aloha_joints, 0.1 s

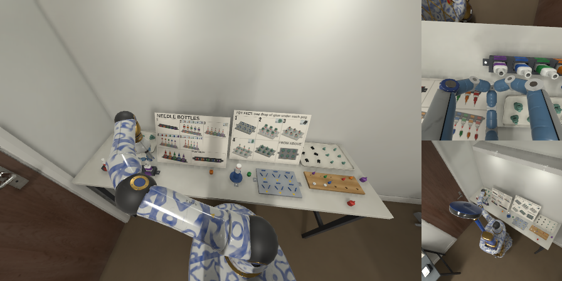R joints -70 69 -76 64 64 89 -35, 508 371 908, -2 -1 -100, 71 70 -2, 9, tips 0 -12 132, 11 6 132, -11 6 133. Torso joints 483. Base. Camera 19 135 1508, 67 -14 -73, -20 -98 0
[-1.229, 1.199, -1.326, 1.115, 1.121, 1.551, -0.611, 0.06, 0.000, -0.012, 0.132, 0.011, 0.006, 0.132, -0.011, 0.006, 0.133, 0.483, 0.000, 0.000, 0.000]

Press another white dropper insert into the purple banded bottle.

[-1.220, 1.226, -1.315, 1.091, 1.151, 1.529, -0.596, 0.00, 0.000, -0.006, 0.128, 0.003, 0.002, 0.126, -0.002, 0.002, 0.127, 0.483, 0.000, 0.000, 0.000]
